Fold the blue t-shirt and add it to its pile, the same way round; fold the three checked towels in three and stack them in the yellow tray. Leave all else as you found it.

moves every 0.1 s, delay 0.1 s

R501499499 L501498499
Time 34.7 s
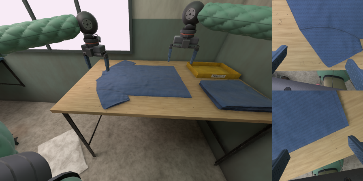C538 R562557385500600500596500472110e654517301 L445565378500600500596500472110e335530320 E517537

L501498499 E490500
E466498
R500498498 E433497
E401495
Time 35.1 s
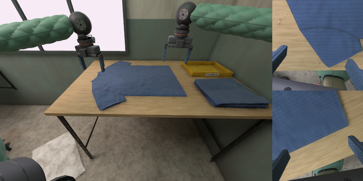C538 R550557389500600500598500479110e649517312 L434565374500600500598500479110e329530308 E513537

E378494
R501499499 E371494
E382495
E409496
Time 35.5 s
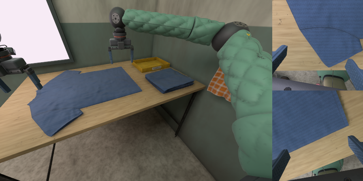C537 R466557392500600500596500528110e590518371 L372566324500600500596500528110e311531216 E484536

E445498
hold
hold
hold
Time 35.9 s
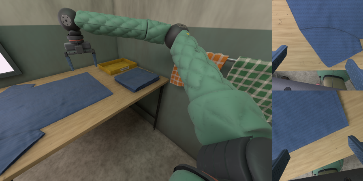C536 R427558379500600500586500551110e552518389 L352566289500600500586500551110e319531169 E470535

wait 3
E497499
E481496
E451490
E416483
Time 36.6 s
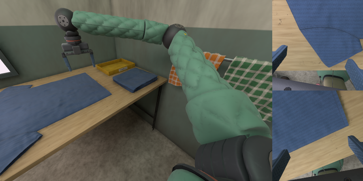C536 R423558377500600500585500553110e548518390 L351566286500600500585500553110e320531165 E469535

E387477
E370474
E370474
E385477
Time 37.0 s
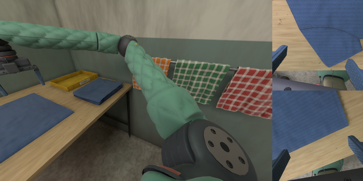C531 R369560332500600500556500583110e478520394 L339568220500600500556500583110e360534097 E445530

E415483
hold
hold
hold
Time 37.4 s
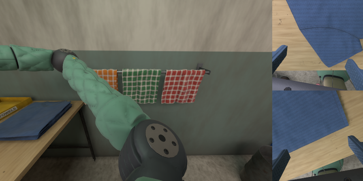C526 R337562270500600500518500598110e412522371 L356570155500600500518500598110e424536051 E422525

hold
hold
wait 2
E504500
E520502
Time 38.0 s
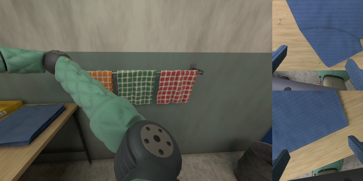C526 R336562266500600500516500599110e409522368 L357570151500600500516500599110e429536049 E420525

E546505
E578509
E609512
E634515
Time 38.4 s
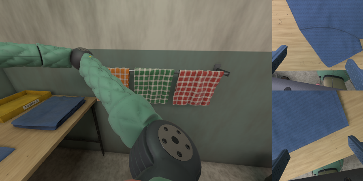C527 R348561299500600500536500593110e441522385 L345570183500600500536500593110e393535068 E432526

E651517
E662519
E663519
E654518
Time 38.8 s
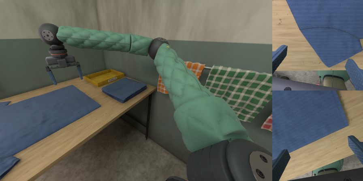C531 R422559376500600500585500553110e547520390 L350568285500600500585500553110e321533164 E469531

E636515
E611513
E580509
hold
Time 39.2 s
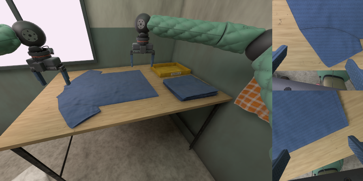C535 R516558395500600500600500499110e628518339 L406566357500600500600500499110e316532272 E501534

hold
hold
hold
hold
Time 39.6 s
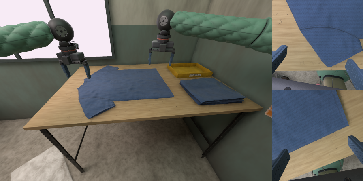C536 R535558393500600500599500488110e640518324 L421566367500600500599500488110e322531292 E508535

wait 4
Re497501504 L501499498e501498504
R501499499 Le501495503
Re498499504 Le501494503
R501500498e498499504 L500499499e501494504
Re498497505 Le501492504
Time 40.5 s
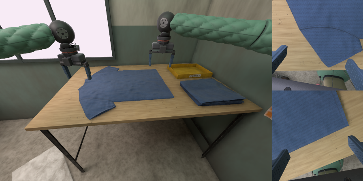C536 R535560393500600500599500488110e641519324 L422568367500600500599500488110e322532292 E508535

Re498495505 L501499499e501490504
Re498494505 Le501489503
Re499494505 Le501488503
Re499494505 Le501487504
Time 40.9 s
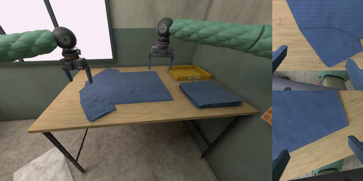C536 R535565392500600500599500488110e641522325 L421574367500600500599500488110e321534292 E508535

Re499493506 Le501486504
R501500499e499492506 Le501485504
Re498491505 Le501483504
Re498493505 Le501485504
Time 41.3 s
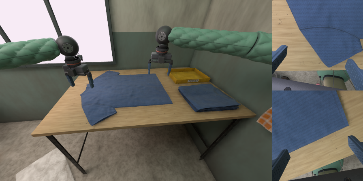C536 R535574393500600500599500488110e642526325 L421583367500600500599500488110e321537291 E508535

Re498494505 Le501486505
Re498493505 Le501485505
Re498492505 Le502485505
Re497493505 Le502486505
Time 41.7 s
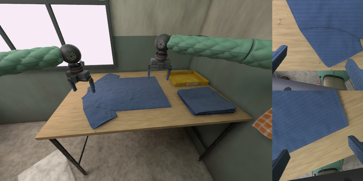C536 R535583392500600500599500488110e643530326 L422591367500600500599500488110e320539291 E508535

Re497494505 Le502487505
Re497495505 Le502487505
Re497495505 Le502487506
Re497494505 Le502486506
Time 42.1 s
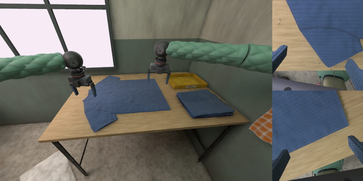C536 R535590392500600500599500488110e643533326 L422598367500600500599500488110e320540291 E508535

Re497494505 Le502485506
R501498499e497494505 Le502486506
Re497493505 Le503485507
Re496492505 Le503484507
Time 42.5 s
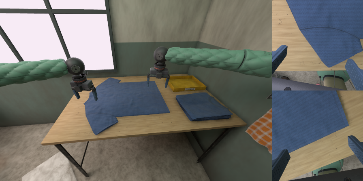C536 R535598392500600500599500488110e644537327 L421606367500600500599500488110e320543292 E508535

Re496493505 Le503484507
Re496496505 Le503488507
Re496498504 L501497499e502492507
Le503493506
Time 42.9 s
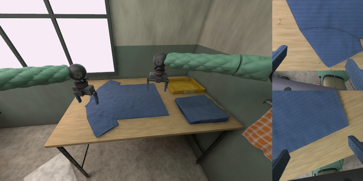C536 R535605392500600500599500488110e644540328 L422614367500600500599500488110e320544292 E508535

Re496500504 Le503495506
hold
hold
hold
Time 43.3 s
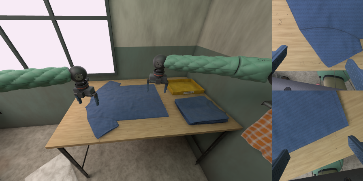C536 R535608392500600500599500488110e644541328 L422616367500600500599500488110e320545293 E508535

hold
R505501496500499500495 L505500493500499500495
R511507494500498500481 L509503486500498500481
R519516490500496500500 L516508477500496500500
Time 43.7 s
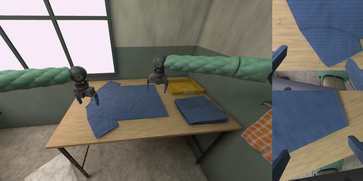C536 R536608392500600500599500488110e645542327 L422616366500600500599500488110e320545293 E508535

R524523487500494501474 L521513470500494500464
R528529486501493501500 L523519467500493500500
R527534486501492500482e517518487 L523524467500492500483e508501515
R523536488500492500500e512517490 L520528471500492500500
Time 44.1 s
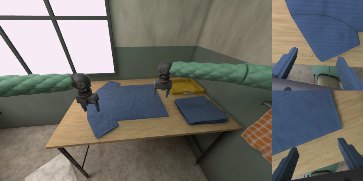C536 R545618388500600500600500496074e653548321 L430623355500600500600500496073e321547295 E508535

R519538489500492500486e511520491 L517530476500492500486
R515539492500492500500 L512532481500492500500
R511539493500493500500 L510533486500493500500
R508538495 L506534490
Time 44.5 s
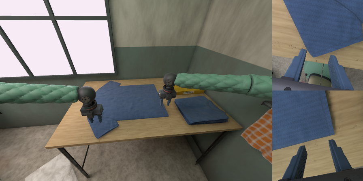C536 R553635384500600500600500508043e658555316 L437636345500600500600500509042e323549301 E508535

R506534496e497517503 L504532494e508510515
R503525497 L502525496e508506513
R501516498 L501515497
R501507499 L501506499
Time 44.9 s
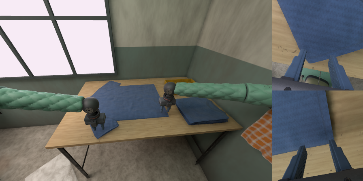C536 R556650382500600500599500511043e659562316 L439650342500600499599500512042e326553305 E508535

R501500499
hold
hold
hold
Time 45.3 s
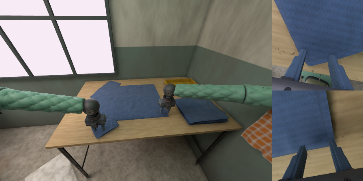C536 R556651382500600500599500511043e659563316 L439652342500600500599500512042e326553306 E508535

hold
R501498499 L501498498
L501497498
R501497498
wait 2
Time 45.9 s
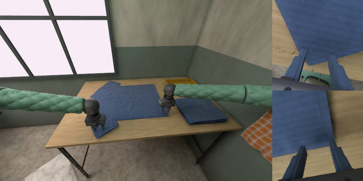C536 R556651382500600500599500511043e659563316 L439651342500600500599500512042e326553306 E508535

hold
R501502500 L501501499
R501506499 L500505499
R501511499500499500500 L499510499
R501514499 L499513499501500500500e503509505
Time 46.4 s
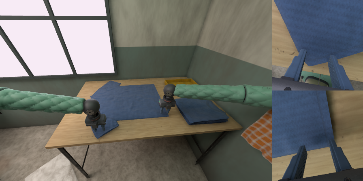C536 R556652382500600500599500511043e659564316 L439653342500600500599500512042e326553306 E508535

R501513499 L500511499e501513503
R501508499 L500507498e502511503
R501503499 Le502506503
L501499499
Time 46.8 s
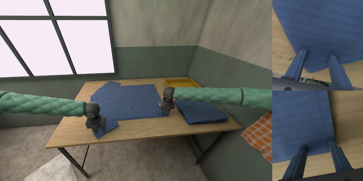C536 R556658382500600500599500512043e658566316 L438658342500600500599500512042e326558306 E508535

hold
hold
hold
R500500499 L500500499
R500501499 L500501499
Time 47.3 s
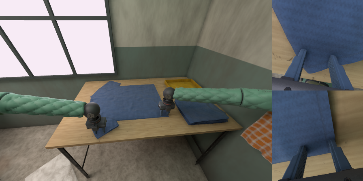C536 R556659382500600500599500512043e658567316 L439658342500600500599500512042e326558306 E508535

R501501499 L501501499
R501502499 L501501499
L501501499
R500501499500500500493 L501501499500500500493
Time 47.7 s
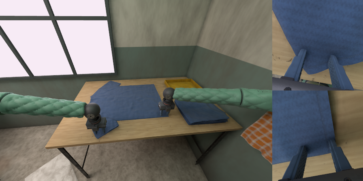C536 R556659382500600500599500512043e658567316 L439659342500600500599500512042e326559306 E508535

R499502499
R499502499500500500490 L500501499500500500490
R498502498
R498502498500500500493 L501501499500500500493
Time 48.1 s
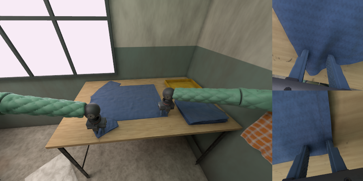C536 R556659383500600500599500512033e657567317 L438659342500600501599500512033e326559306 E508535

R497501498 L501500499
R498501498500500500496 L500501499500500501496
R498502498
R498502498499500501495 L501500499500499500494
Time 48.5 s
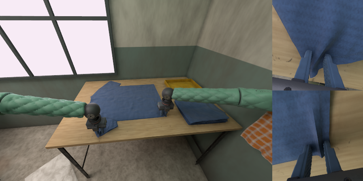C536 R555659382501600501599499512023e657567318 L439659342500600500599500512023e326559307 E508535

R497501498
R497501498500500500494 L500501499500500500495
R498502498
R498502498500500500496 L500501499500500500496
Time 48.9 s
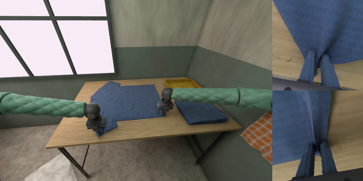C536 R553659382500600500599500512013e656567318 L439659342500600500599500512013e326559306 E508535

R498501498
R498502499500500501497 L500500499500500501497
R498502499
R498501498 L501501499
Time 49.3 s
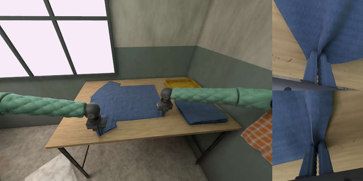C536 R552659382500600500599499512006e656567319 L438659342500600500599500512005e326559306 E508535

R497502498
R497502498 L500501498
R498501498500500500490
hold
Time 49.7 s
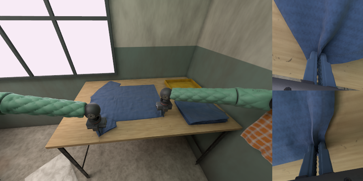C536 R551659382500600500599500512006e655568319 L439659342500600500599500512005e326559307 E508535

hold
hold
R500500499499500501500 L500496500499501500500
R500497500497500501500 L500491502498501499500
R500493502496500500500 L500483506497500499500
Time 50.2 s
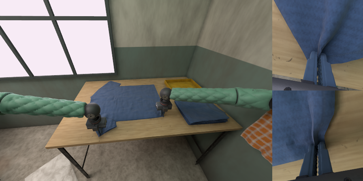C536 R551659382500600500599500512005e655568319 L438659342500600500599500512005e326559306 E508535

R500489503496500500500 L499476509496500500500
R501486504496500500500 L499471512495500500500
R501485506495500499500 L499468515495500500500
R500485508495500499500 L499469516495500500500e506488508
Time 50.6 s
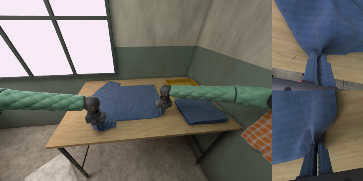C536 R551655383500600494599501512005e654566320 L438650346501600494599500512005e326556305 E508535

R499485508495500499500 L499469519495500500500e507486510
R500485508495500499500 L499470520495500499500e508489510
R499487508495500500500 L498472521495500499500e509491511
R500487510495500500500 L498473523495500500500e509491513
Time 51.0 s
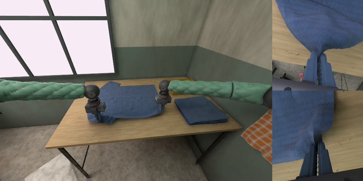C536 R551649387501599486599500512005e650564324 L437637354502599487599500512005e327551306 E508535

R500487510495500499500 L498475523495500500500e511490515
R500489511495500499500 L498477525495500500500
R499490511495500499500 L498478526495500500500
R499490511495500499500 L498481526495500500500
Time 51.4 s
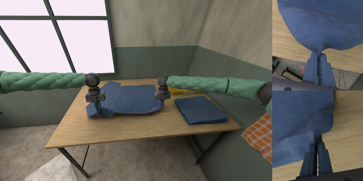C536 R550645392502598478599500512005e646562327 L436627365503598479599500512005e330546310 E508535

R499491511495500499500 L498483527495500499500
R500492512495500500500e481501514 L498485528495500499500
R500494512495500500500e482501513 L498488528495500500500
R499495512495500499500e480502515 L498491528495500500500e519498523
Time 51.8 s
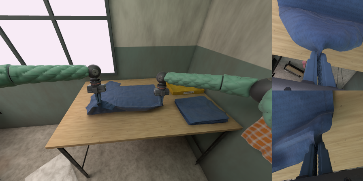C536 R550642397503596471599500512005e641562331 L434621376504596471599499512005e334545315 E508535

R499497512495500499500 L498495528495500500500e520498523
R499495512496500499500 L498494528496500500500
R500499509496500500500 L498499522496500500500
R500498506497500500500 L499498516497500500500
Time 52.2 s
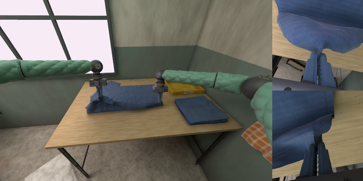C536 R549640402504593464599500512005e635561334 L433618389504593464599500512005e340542322 E508535

R500498504 L499499509
L500498504500500500500
hold
L501498499
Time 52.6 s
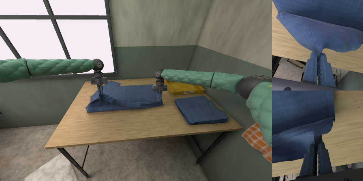C536 R548640405504592461599501512005e632562336 L432618394505592461599500512005e343543325 E508535

hold
R501500499499500500500
hold
hold
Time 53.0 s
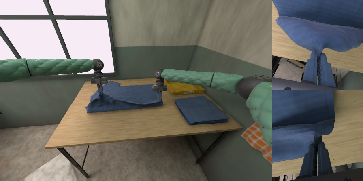C536 R548640405504592461599501512005e632562336 L432618394505592461599500512005e343543325 E508535

R501498499
hold
hold
hold
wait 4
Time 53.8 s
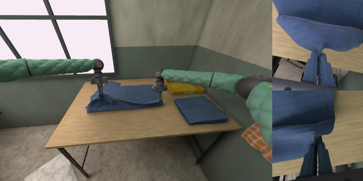C536 R549640405504592460599501512005e632562336 L432618394505592461599500512005e343543325 E508535

hold
R501498500 L501499501499500500500
R501499502498500499500 L500500505498500500500
R501499505496500499500 L499501510496500500500
R501500507495500499500 L499503513494500499500
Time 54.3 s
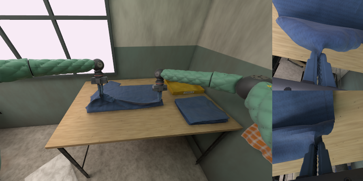C536 R549640406505591458599500512005e631562337 L432618396505591459599500512005e344543327 E508535

R501500509494500499500 L499505516493500499500
R501501509493500499500 L499506518493500500500e524505523
R501501509492500499500 L499505519493500500500e526505524
R502501508492499499500 L498506518493500499500e526509524
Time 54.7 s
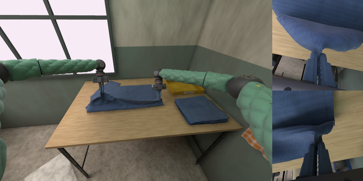C536 R549641410506586450599500511005e625564340 L431621404506586450599500512005e350544332 E508535

R502501508493499499500 L498508517493500499500
R501501508493500499500 L498509516493500500500
R501502508492500499500e465508515 L499509517493500500500
R501503507493500499500e466504513 L499510517493500499500
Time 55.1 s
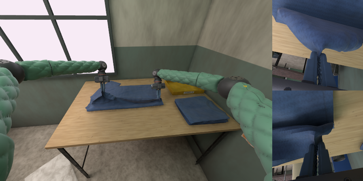C536 R549642414507579440599500512005e616567344 L430625412507580440599500512005e357548340 E508535

R501502507495500499500e467505513 L499510517494501499500
R501502506496500499500e468506512 L498511516496500500500
R501504506497500499500e468506511 L499513515497500500500
R501504507497500499500e466508511 L499513516497500500500
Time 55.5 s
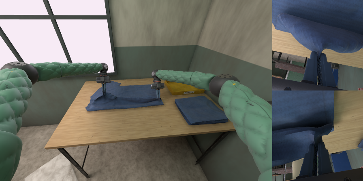C536 R549644417508574433599500512005e608566347 L429631419508575434599500512005e366552346 E508535

R501506507497499499500e464512511 L499515516497500500500
R501507506496499500500e464515509 L499516515497500500500
R501507506496500500500e463518509 L498517515496500500500
R501507505497500500500e464518508 L499517515497500500500
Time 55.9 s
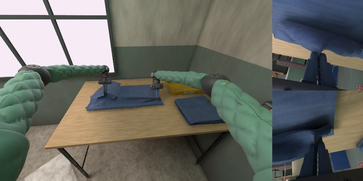C536 R549647421509570429599500512005e599567349 L428638426509571430599500512005e374558351 E508535

R502508504497500499500e462516507 L499517513497501500500
R501506503498500499500e461512508 L499514511498501500500
R501504502e465513507 L500511507498500500500
R501500501499500500500e469512505 L500506504
